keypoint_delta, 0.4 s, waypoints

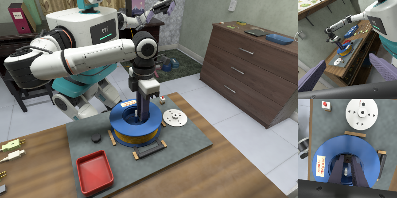R -6 422 437, 0 100 0, 46 0 -89, 21. L 62 214 1026, -27 26 -93, -83 42 36, 128. Base. Camera 1282, 3 62 78, 100 -4 0

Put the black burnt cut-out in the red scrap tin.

R500473500509499481490499519 B500500500
